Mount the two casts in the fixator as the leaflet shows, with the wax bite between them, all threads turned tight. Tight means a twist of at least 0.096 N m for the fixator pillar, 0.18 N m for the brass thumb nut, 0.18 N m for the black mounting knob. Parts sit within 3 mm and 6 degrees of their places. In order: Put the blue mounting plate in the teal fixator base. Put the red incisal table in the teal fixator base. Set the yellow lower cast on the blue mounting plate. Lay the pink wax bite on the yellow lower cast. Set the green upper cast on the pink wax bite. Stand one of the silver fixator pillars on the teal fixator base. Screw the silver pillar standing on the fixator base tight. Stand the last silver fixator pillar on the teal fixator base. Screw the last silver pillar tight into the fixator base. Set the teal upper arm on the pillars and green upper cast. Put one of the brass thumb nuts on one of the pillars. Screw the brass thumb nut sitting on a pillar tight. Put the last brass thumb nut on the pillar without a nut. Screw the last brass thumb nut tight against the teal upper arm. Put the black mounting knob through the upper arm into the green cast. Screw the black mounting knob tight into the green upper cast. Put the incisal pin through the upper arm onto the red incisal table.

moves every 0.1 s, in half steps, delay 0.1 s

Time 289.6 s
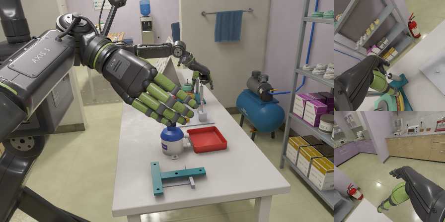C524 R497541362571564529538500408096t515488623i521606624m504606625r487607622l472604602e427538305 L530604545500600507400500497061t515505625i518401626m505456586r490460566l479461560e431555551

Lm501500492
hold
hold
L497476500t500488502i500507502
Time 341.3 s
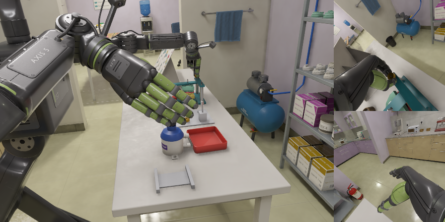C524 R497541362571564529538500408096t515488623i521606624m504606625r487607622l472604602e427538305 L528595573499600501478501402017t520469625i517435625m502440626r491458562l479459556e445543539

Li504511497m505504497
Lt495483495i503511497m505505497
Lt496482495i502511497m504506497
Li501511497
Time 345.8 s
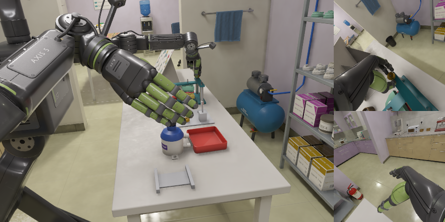C524 R497541362571564529538500408096t515488623i521606624m504606625r487607622l472604602e427538305 L527596573499600501478501402026t518474624i525432626m502434625r490458559l478459553e445543539

Lt503496500i496501500m498504500r500500501
Lt500490498i497506499m502507498r500500501l500500501
Lt497484496i498511498m504509497
Lt497484496i499511498m504509498
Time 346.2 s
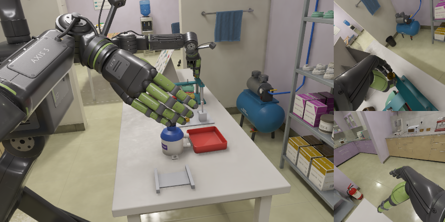C524 R497541362571564529538500408096t515488623i521606624m504606625r487607622l472604602e427538305 L527596573499600501478501402018t521470623i520434626m501439624r490458560l478459555e445543539

Lt494487497i500511498m503505499r500501501
Li501511497m503505498
Lt494486496i502511497m503504498l501500501
L497498500t494485495i502512497m503504497
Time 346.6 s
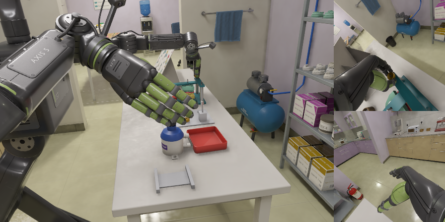C524 R497541362571564529538500408096t515488623i521606624m504606625r487607622l472604602e427538305 L527596573499600501478501402017t519470624i521436626m504439625r490459561l478459555e445543539

Lt494484495i501512497m504505497
Lt495483495i501513497m504505497
Lt496482495i500513497m503506497
Li499512497
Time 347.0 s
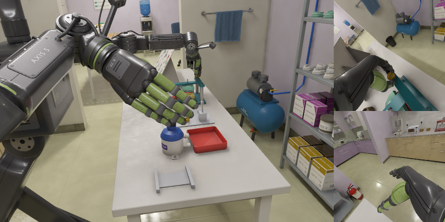C524 R497541362571564529538500408096t515488623i521606624m504606625r487607622l472604602e427538305 L528596573499600501478501402017t512470624i527440626m510435625r490459562l479459556e445543539

Li498511497
Lt499502500i503500500m501498500
Lt499505500i504497500m501496499
Lt500505500i503496500m499496499
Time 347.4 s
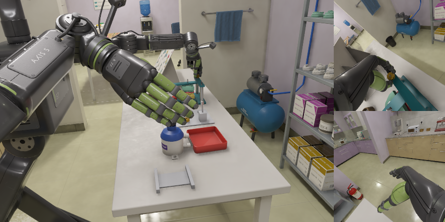C524 R497541361571564529538500408096t515488623i521606624m504606625r487607622l472604602e427538305 L528596573499600501478501402017t507470624i531442626m512433625r490459562l479459556e445543539

Lt505504500i499494500m495499500
Lt511503500i493492500m490502500
Lt513501500i490492500m489506500
Lt510498500i491496500m492506500
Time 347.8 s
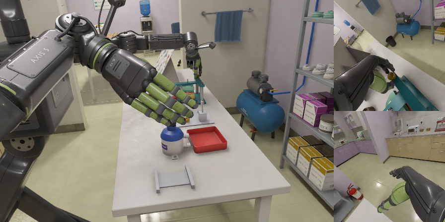C524 R497541362571564529538500408096t515488623i521606624m504606625r487607622l472604602e427538305 L527596573499600501478501402027t515474624i528434626m505432625r490459562l479459556e445543539

Lt504492499i495503499m498507499
Lt499486498i497509499m503509499
Lt497483496i498512498m504510497
Lt494487497i499511498m503506499
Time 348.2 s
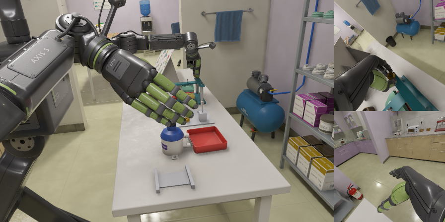C524 R497541362571564529538500408096t515488623i521606624m504606625r487607622l472604602e427538305 L527596573499600501478501402017t521469624i520435626m501440625r490459562l479459556e445543539

Lt494487496i501511497m503505498
Lt494486496m503504498
Li502511497m503504497
Lt495484495i502512497m503504497
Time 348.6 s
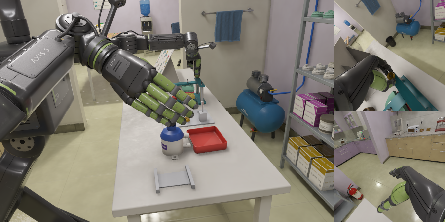C524 R497541362571564529538500408096t515488623i521606624m504606625r487607622l472604602e427538305 L527596573499600501478501402017t517470624i522436626m505438625r490459562l479459556e445543539

Lm504505497
Lt496483495i500512498m504506498
Lt498482495i499512497
Lt499482495i499512497m500507497
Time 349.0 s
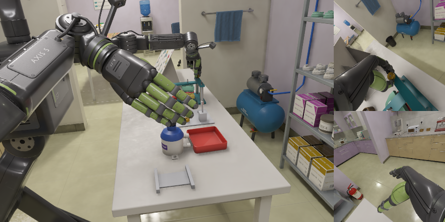C524 R497541362571564529538500408096t515488623i521606624m504606625r487607622l472604602e427538305 L527596573499600501478501402017t511469624i527440626m511435625r490459562l479459556e445543539

Lt498500500i503502500m501498500
Lt498503500i504499500m501496499
Lt498504500i504498500m500496500
Lt502504500i500496500m497498500
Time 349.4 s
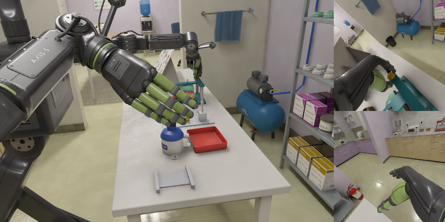C524 R497541362571564529538500408096t515488623i521606624m504606625r487607622l472604602e427538305 L527596573499600501478501402020t507471624i531441626m512432625r490459562l479459556e445543539

Lt508503500i495493500m492501500
Lt513501500i491492500m489504500
Lt512500500i491493500m490506500
Lt507495499i494499499m496506499
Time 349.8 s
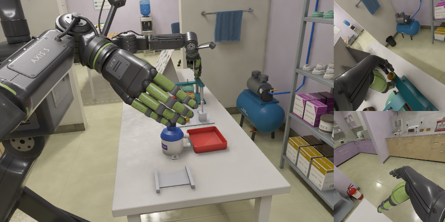C524 R497541362571564529538500408096t515488623i521606624m504606625r487607622l472604602e427538305 L527596573499600501478501402026t517474624i525433626m502433625r490459562l479459556e445543539

Lt501488498i496506499m501508498
Lt498483496i498512498m504510497
Lt494486497i499512498m504507499
Lm503505499
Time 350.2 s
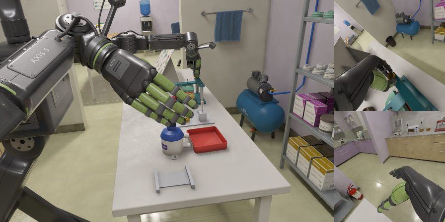C524 R497541361571564529538500408096t515488623i521606624m504606625r487607622l472604602e427538305 L527596573499600501478501402017t521469624i520435626m502440624r490459562l479459556e445543539

Lt494486496i500511497
Lt495485495i501511497m503505497
Lt495484495i502512497m503504497
Li502512497m504505497
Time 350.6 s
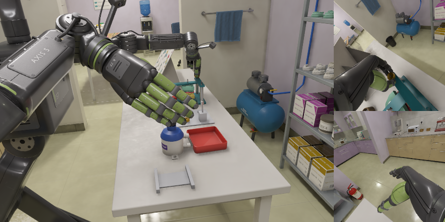C524 R497541362571564529538500408096t515488623i521606624m504606625r487607622l472604602e427538305 L528596573499600501478501402018t516470624i522436626m505438625r490459562l479459556e445543539

Lt497483495i501512497m504506497
Lt498482495i500512497
Lt499482495i499512497m501507497
Lt498499500i502502500m501499500
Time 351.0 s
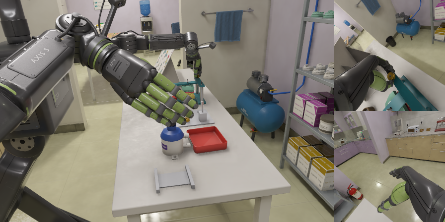C524 R497541362571564529538500408096t515488623i521606624m504606625r487607622l472604602e427538305 L528596573499600501478501402016t509469624i528441626m511435625r490459562l479459556e445543539

Lt498502500i503499500m501497499
Lt498504500i504498500m501495499
Lt500504500i502497500m498497500
Lt506504500i498494500m494500500
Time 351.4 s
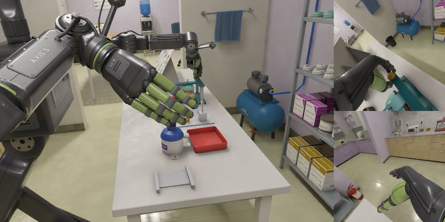C524 R497541362571564529538500408096t515488623i521606624m504606625r487607622l472604602e427538305 L527596573499600501479501402021t507472624i532440626m513431625r490459562l479459556e445543539

Lt512502500i493492500m490504500
Lt513500500i490493500m489506500
Lt509497500i492497500m493506500
Lt503491498i495504499m499507499
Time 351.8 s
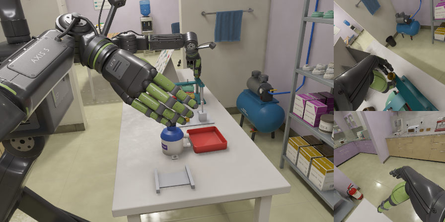C524 R497541362571564529538500408096t515488623i521606624m504606625r487607622l472604602e427538305 L527596573499600501478501402026t519474624i524432626m501435625r490459562l479459556e445543539

Lt499485497i497510499m503509498
Lt497483496i498512498m504509497
Lt494487497i500511498m503505499
Lt494487496i501511497
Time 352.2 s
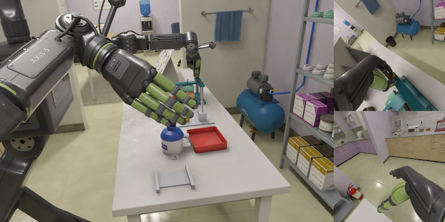C524 R497541362571564529538500408096t515488623i521606624m504606625r487607622l472604602e427538305 L527596573499600501478501402016t520469624i519435626m502440625r490459562l479459556e445543539

Lt494486496m503504498
Lt495485495i501512497m504504497
Lt495484495i502512497m504505497
Lt495483495i502513497m504505497
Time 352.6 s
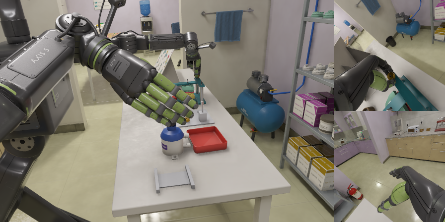C524 R497541362571564529538500408096t515488623i521606624m504606625r487607622l472604602e427538305 L527596573499600501478501402018t516470624i523437626m506437625r490459562l479459556e445543539

Li501513497m503506497
Lt498482495i499512497
Li498511497
Lt498501500i502501500m501498500
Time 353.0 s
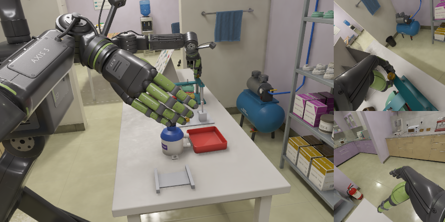C524 R497541362571564529538500408096t515488623i521606624m504606625r487607622l472604602e427538305 L527596573499600501478501402016t509469624i528441626m511435625r490459562l479459556e445543539

Lt498504500i504498500m501495500
Lt499504500m500496500
Lt503504500i500495500m496498500
Lt509503500i495493500m491502500
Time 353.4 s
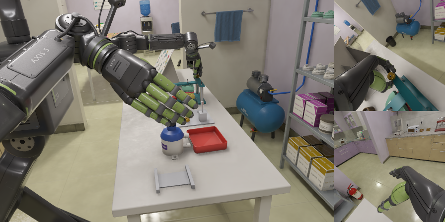C524 R497541362571564529538500408096t515488623i521606624m504606625r487607622l472604602e427538305 L527596573499600501478501402023t507473624i532440626m512430625r490459562l479459556e445543539

Lt513501500i491492500m489505500
Lt511498500i491495500m491507500
Lt505494499i494501500m497507499
Lt500487498i496508499m502508498
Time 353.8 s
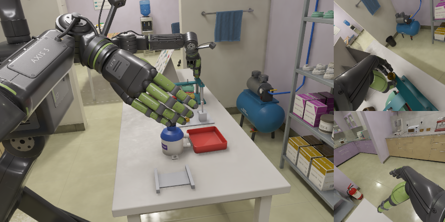C524 R497541362571564529538500408096t515488623i521606624m504606625r487607622l472604602e427538305 L527596573499600501478501402025t521473624i522432626m500436625r490459562l479459556e445543539

Lt498483496i498512498m504510497
Lt494486496i499512497m503506498
Lm503505498
Lt494486496i501511497m503504498
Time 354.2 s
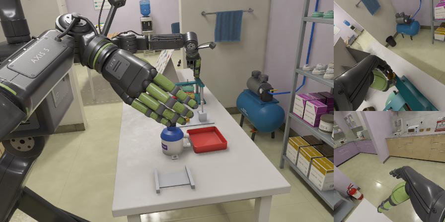C524 R497541362571564529538500408096t515488623i521606624m504606625r487607622l472604602e427538305 L527596573499600501478501402017t519469624i520435626m502440625r490459562l479459556e445543539

Li502511497
Lt495484495i502512497m503504497
Li501512497m504505497
Lt497483495i501512497m504505497
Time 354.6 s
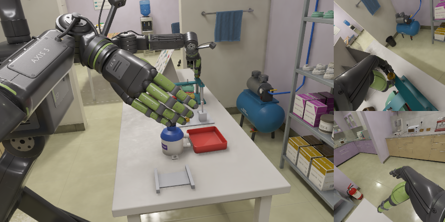C524 R497541362571564529538500408096t515488623i521606624m504606625r487607622l472604602e427538305 L528596573499600501478501402017t514470624i524438626m506437625r490459562l479459556e445543539

Lt498482495i500512497m503506497
Li499512497
Lt498500500i502502500m501499500
Lt499503500i504499500m501496500
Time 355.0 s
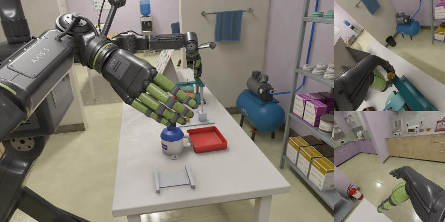C524 R497541362571564529538500408096t515488623i521606624m504606625r487607622l472604602e427538305 L528596573499600501478501402015t508468624i529442626m512434625r490459562l479459556e445543539

Lt499505500i504497500m500496500
Lt502504500i501496500m498497500
Lt507504500i496493500m493500500
Lt512502500i492492500m489504500
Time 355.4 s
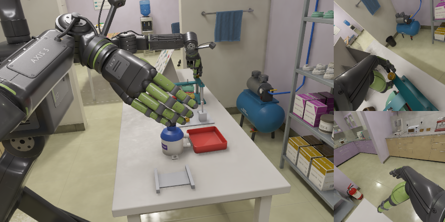C524 R496541362571564529538500408096t515488623i521606624m504606625r487607622l472604602e427538305 L527596573499600501478501402024t508473624i532438626m511430625r490459562l479459556e445543539

Lt512500500i490493500m489506500
Lt508496500i493498500m494507500
Lt502489498i496505499m500508498
Lt498484496i498511498m504510497
